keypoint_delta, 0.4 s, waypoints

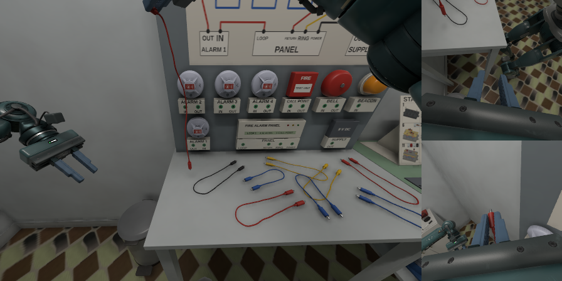R -131 -91 441, -74 35 58, 62 1 78, 12. L -345 286 296, 67 71 -22, -31 0 -95, 28. Base. Head -2 31. Camera 426, 0 52 85, 100 0 0

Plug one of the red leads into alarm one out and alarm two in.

R499499501508502509493502491 L500499500500501500500501500 B500500500
